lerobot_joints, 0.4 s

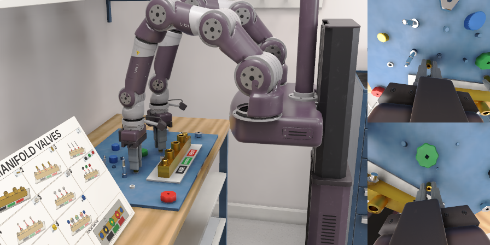R joints -17 39 27 96 1 17 -31, 419 -81 38, 0 1 -100, 73 -69 0, 15. L joints -12 43 23 95 -1 19 11, 444 107 38, 0 0 -100, -3 -100 0, 14. Torso joints 793. Base. Camera -32 1356 590, 23 -93 -30, -97 -24 -2
{"right_j1.pos": -16.6, "right_j2.pos": 39.2, "right_j3.pos": 27.3, "right_j4.pos": 96.4, "right_j5.pos": 0.9, "right_j6.pos": 17.0, "right_j7.pos": -30.8, "right_grip.pos": 16, "left_j1.pos": -12.2, "left_j2.pos": 43.1, "left_j3.pos": 22.6, "left_j4.pos": 94.7, "left_j5.pos": -0.5, "left_j6.pos": 19.4, "left_j7.pos": 11.0, "left_grip.pos": 15, "t1.pos": 793.2, "forward.pos": 0.0, "left.pos": 0.0, "turn_left.pos": 0.0}

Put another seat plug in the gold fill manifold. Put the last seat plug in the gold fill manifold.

{"right_j1.pos": -16.6, "right_j2.pos": 39.1, "right_j3.pos": 27.3, "right_j4.pos": 96.4, "right_j5.pos": 0.9, "right_j6.pos": 17.0, "right_j7.pos": -30.8, "right_grip.pos": 11, "left_j1.pos": -12.2, "left_j2.pos": 41.3, "left_j3.pos": 22.3, "left_j4.pos": 95.8, "left_j5.pos": -0.5, "left_j6.pos": 20.6, "left_j7.pos": 11.0, "left_grip.pos": 11, "t1.pos": 793.3, "forward.pos": 0.2, "left.pos": 0.3, "turn_left.pos": 0.0}
